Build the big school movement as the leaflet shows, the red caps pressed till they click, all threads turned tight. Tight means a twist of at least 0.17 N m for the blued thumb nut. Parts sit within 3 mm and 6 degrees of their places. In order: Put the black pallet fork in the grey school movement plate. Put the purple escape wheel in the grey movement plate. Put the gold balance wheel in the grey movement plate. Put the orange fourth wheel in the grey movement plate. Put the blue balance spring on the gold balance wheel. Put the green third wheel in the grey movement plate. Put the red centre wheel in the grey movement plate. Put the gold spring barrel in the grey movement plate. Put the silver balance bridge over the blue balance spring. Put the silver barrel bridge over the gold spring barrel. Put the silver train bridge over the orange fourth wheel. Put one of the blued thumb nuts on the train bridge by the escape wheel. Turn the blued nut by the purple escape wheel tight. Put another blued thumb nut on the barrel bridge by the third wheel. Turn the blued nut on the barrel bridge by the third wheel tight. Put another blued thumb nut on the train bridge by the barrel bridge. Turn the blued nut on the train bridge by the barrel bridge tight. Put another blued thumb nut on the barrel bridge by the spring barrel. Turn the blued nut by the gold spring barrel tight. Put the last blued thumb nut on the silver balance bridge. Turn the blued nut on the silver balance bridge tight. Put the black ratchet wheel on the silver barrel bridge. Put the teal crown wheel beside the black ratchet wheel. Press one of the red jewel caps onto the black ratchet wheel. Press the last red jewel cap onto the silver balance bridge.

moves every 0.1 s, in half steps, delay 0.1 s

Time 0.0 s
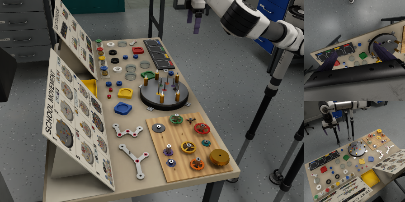C537 R550616540499600500513500401110e571572454

hold
B504497502
B514491509
B529482517
B541474524
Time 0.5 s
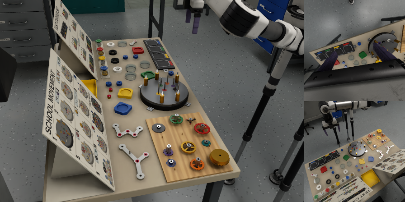C537 R547615540499600500514500401110e569572453

B548470528
B547470528
B540475524
B528482517
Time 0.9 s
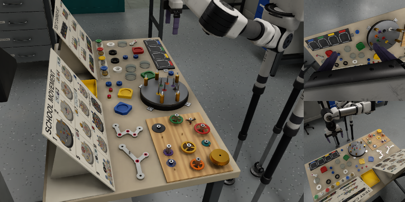C537 R524616537499600500522500402110e554572452

B514491509
hold
hold
hold
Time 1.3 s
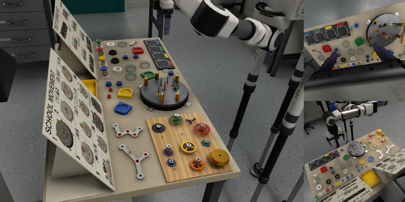C537 R518616535500600500524500403110e548572451

hold
hold
hold
hold
R509512469500500500460
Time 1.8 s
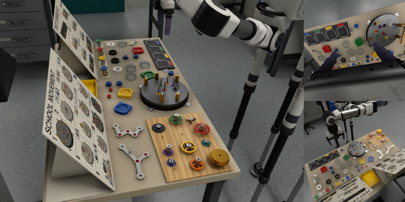C537 R518616535499600500524500403110e548572451

R519526436500500500460
R526538407500500500460
R528542398500500500460
R529544394500500500460
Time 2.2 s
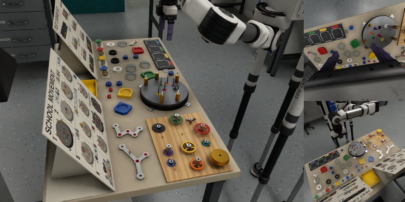C537 R521620525499600500524500403093e554576442

R532544393501500498460
R532542393501500498460
R530542395498500499472
R529542394
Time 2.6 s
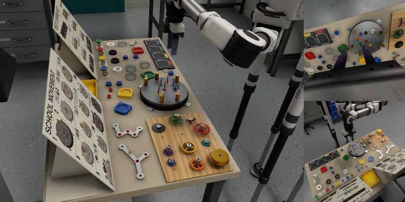C537 R528630501499600501524501403031e576587422

R529544394498500499500
R530544392
R529544394
R529544394500500500500
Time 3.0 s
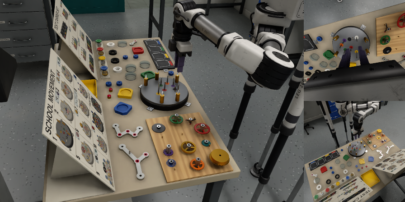C537 R534638482500600500524500403025e591595414

R529544396
R530546399
R525550405
R522560419
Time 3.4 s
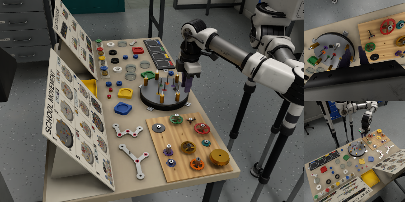C537 R541648459500600501524501403025e618605410

R517568435
R512566459
R506554479
R502532494
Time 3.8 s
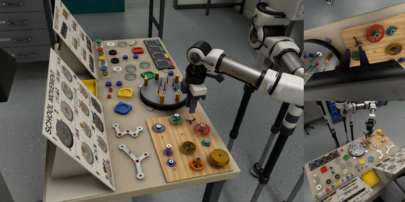C537 R544661447500600500524500403025e626612411

hold
hold
hold
hold
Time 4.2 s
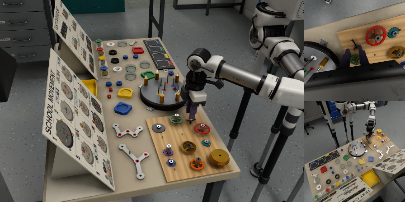C537 R544663447500600500524500403025e627613411

R502508494
R504518488
R505524491
R502522497
R500516500
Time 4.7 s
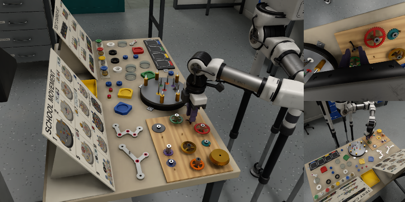C537 R545666445500600500524500403025e628614411

R500512500
hold
hold
hold
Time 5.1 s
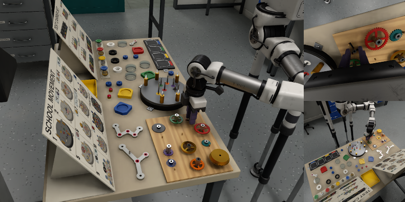C537 R545669446500600500524500403025e628615412

R500500500500500500475
hold
hold
hold
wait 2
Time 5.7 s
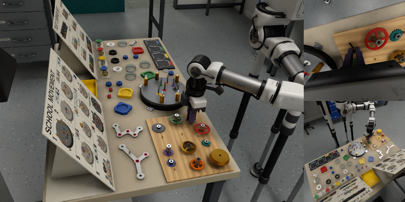C537 R545669445500600500524500403010e629615412

R500494500
R500484500
R500470500
R500460500
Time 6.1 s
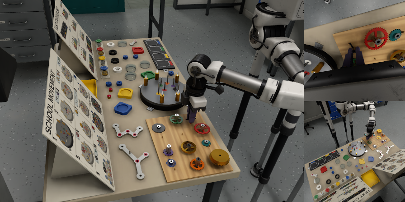C537 R545667445500600500524500403010e628614411

R500464500
hold
hold
R500500500
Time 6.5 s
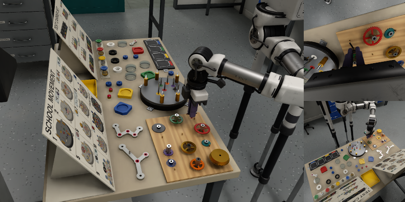C537 R545661446500600500524500403010e628611411

hold
R498498503500494500500
R495486519500462500500
R489474537500424500500e470496497
R489468544500400500500
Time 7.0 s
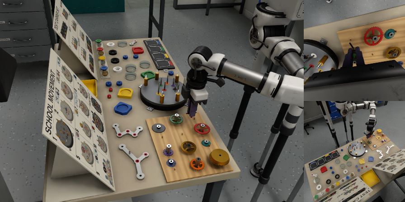C537 R545660447500600500533500406010e627611411

R489470544501392498500
R491472538501388498500
R490474535500386500500
R493476532498388499500
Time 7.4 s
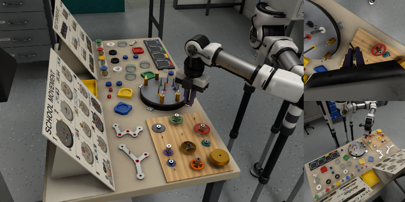C537 R542654455500600500587500450010e620607410

R493478532501388498500
R491478531501388498500
R491480531500386500500e474478500
R491484531498388499500e470474502
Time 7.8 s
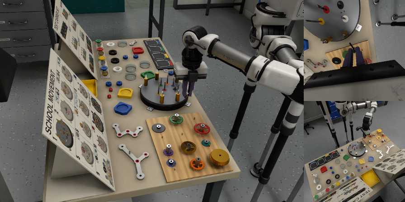C537 R541650462500600500597500525010e614601410

R492488534500388500500
R492492534500388500500
R492496537500388500500
R492500537501388498500
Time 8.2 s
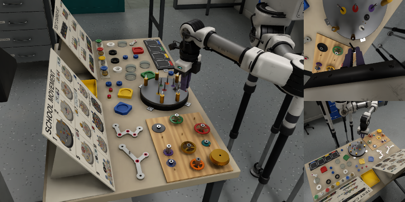C537 R539647468500600500552500586010e608596411

R491500538501388498500
R491500538500388500500
R491500538498388499500e462468514
R490500540498386499500e461468515
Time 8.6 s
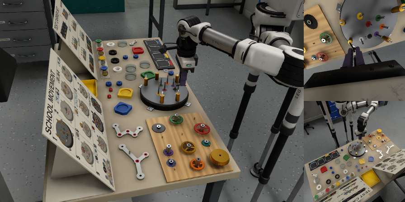C537 R536647477500600500469500595010e599587413

R488502541500386500500e461466518
R489504547500388500500e459460521
R488508549500392500500e455464523
R488522541500406500500e456478521
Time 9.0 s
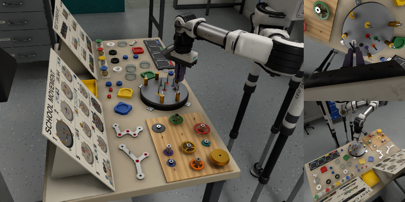C537 R534647486500600500411500546010e591579418

R492538530501424498500
R498546516501454498500
R500544507
R500530500
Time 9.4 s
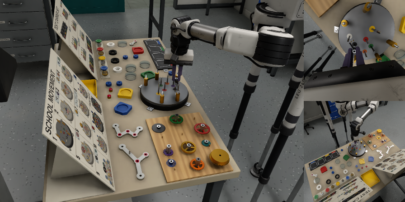C537 R533654491500600500400500504010e586579419

R500512500
hold
hold
hold
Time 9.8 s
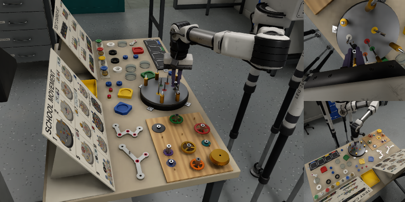C537 R532657491500600500400500503010e585581419

R500502500500504500500
R499506502500506500500
R500508503
R499510502
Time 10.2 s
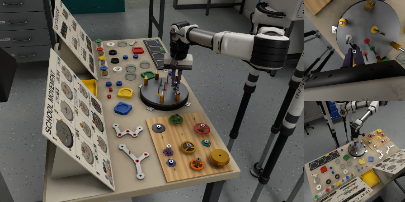C537 R532658491500600500400500505010e584581419

R500512500
R500516500
R500518500
R500518500
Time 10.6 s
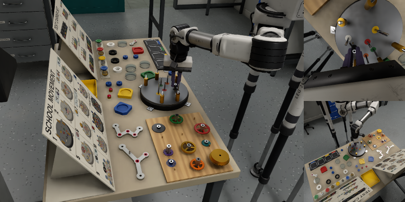C537 R532661491500600500400500506010e584582419

R500514500
R500510500
hold
hold
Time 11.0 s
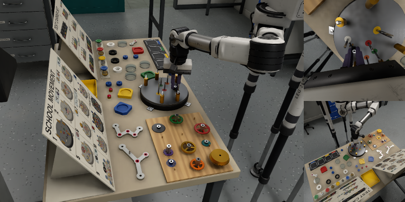C537 R532663491500600500400500506010e583583419

R500502500500500500510
R500502500500500500508
hold
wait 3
R500494500
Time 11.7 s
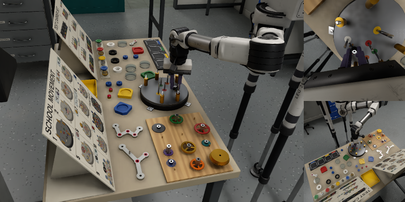C537 R532664491500600500400500506018e583584419

R500468500
R500440497500500500509
R500430490
R497440480
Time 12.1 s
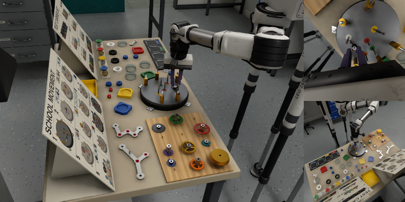C537 R532656491500600500400500505018e584581420

R493462454
R489480429e556506480
R486492403e567516476
R484498392e568518477
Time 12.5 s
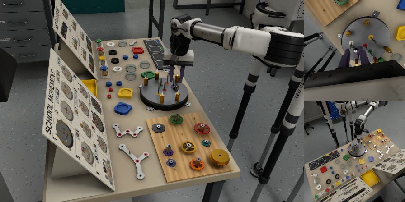C537 R531649478500600501400500506027e596579416

R485504385499500502500e565518482
R485510385
R485516385
R485518385
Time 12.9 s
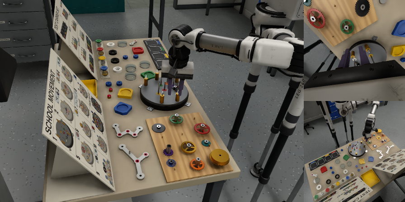C537 R529650458500600500400500506027e606582414

R485520385
R485520385
R485520385
R485520385
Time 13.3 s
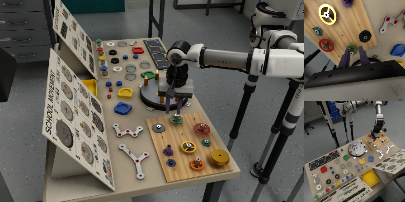C537 R526654435500600501400500506027e613585412

R484520387
R484518392
R487516409
R490512431
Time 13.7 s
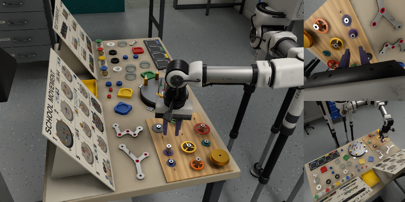C537 R524658411500600501400500505027e613590411

R494506462
hold
hold
R500500500
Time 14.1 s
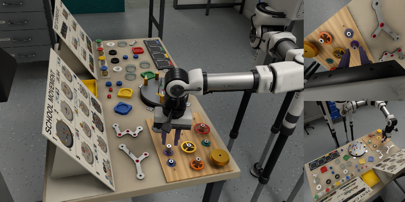C537 R523658406500600501400500506027e613591411

hold
R498504499
R497512500
R496522502e494518498
R499528502
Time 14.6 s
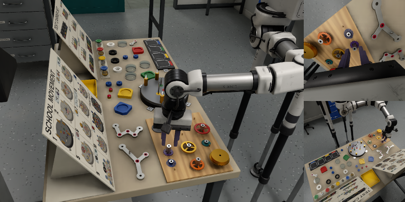C537 R523660406500600500400500506027e612591411

R499526502
R500520500
R500514500
R500510500
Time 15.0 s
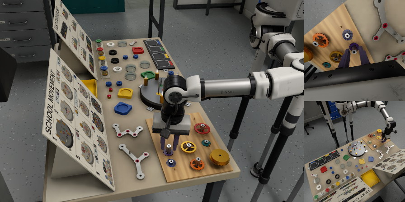C537 R522665406500600500400500506027e612595411

R500506500
hold
hold
R500500500500502500473
hold
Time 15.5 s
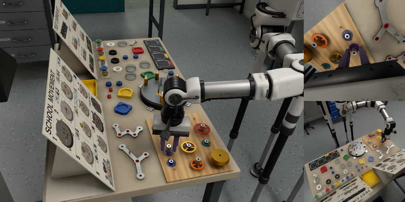C537 R522666406500600500400500505027e612595411

hold
hold
hold
hold
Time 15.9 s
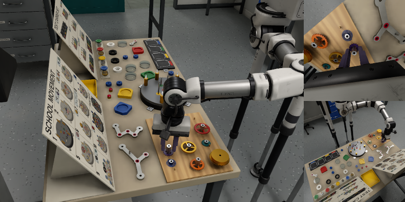C537 R522666406500600500400500506018e612596411

hold
hold
R500494500
R500484500
R500472500
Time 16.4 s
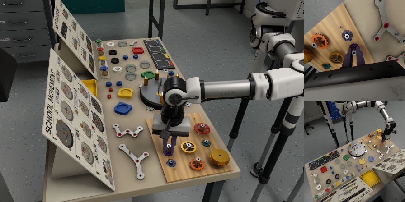C537 R522666406500600500400500506012e612595411

R500460500
R500464500
R500478500
hold
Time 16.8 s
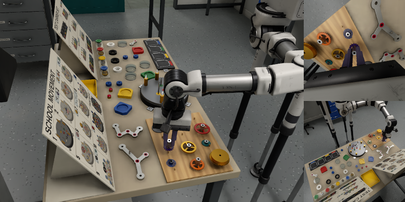C537 R522659406500600500400500506012e612592411

hold
hold
R504494531
R507486563
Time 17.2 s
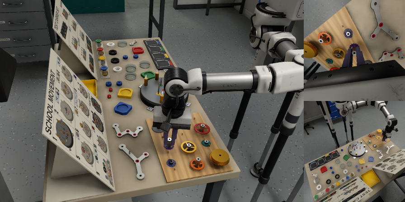C537 R522658406500600500400500506012e612592411

R509478593
R512476603
R513476608
R511476610e489482504
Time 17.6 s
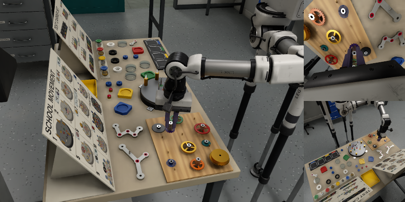C537 R524654424500600500400500506012e613588412

R511474610e484482505
R511474610e478480506
R513474608e471478508
R511476610
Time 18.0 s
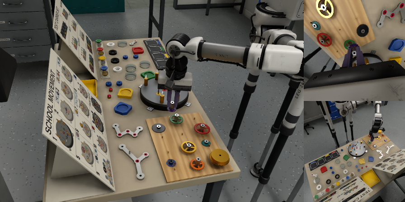C537 R526649446500600500400500506012e611584413

R511476607
R513478608
R513484608
R513494611501498498500
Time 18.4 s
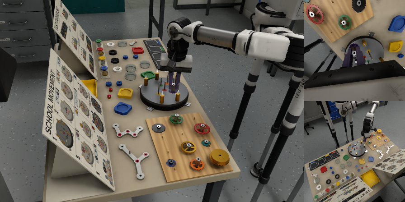C537 R528644471500600500400500506012e600577416

R510504609
R511510604e426492527
R511512587e435498526
R509514567e447500523
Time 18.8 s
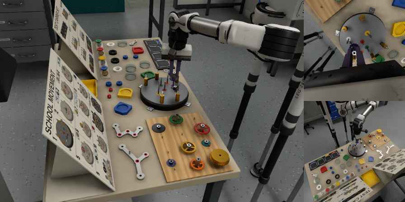C537 R530646489500600500400500506012e589575420

R504514544500500500500e462500516
R504518528
R502518514
R501518506
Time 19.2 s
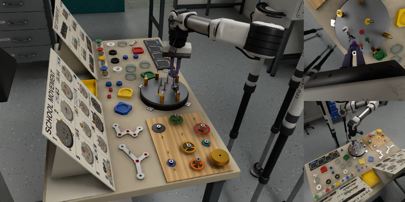C537 R531649498500600500400500506012e580575423

R500522500
R498528499
R498532499
R500532500
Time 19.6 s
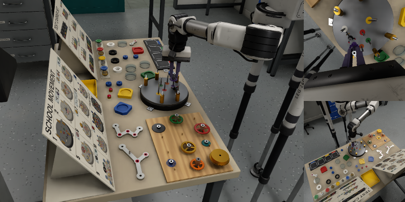C537 R531655498500600500400500506012e578577423

R500530500
R500528500
R500522500
R500514500
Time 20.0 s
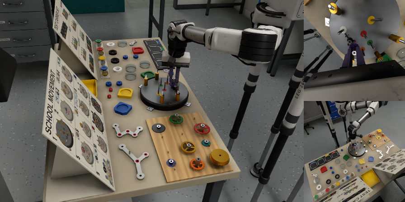C537 R531660498500600500400500506012e577579423

hold
hold
R500504500500500500510
R500504500500500500508
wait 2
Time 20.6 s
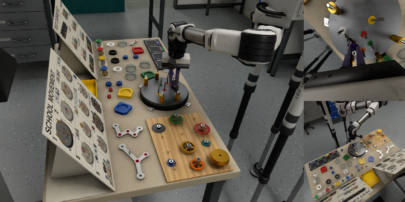C537 R531660498500600500400500506012e576580423

hold
hold
R500494500
R500468500
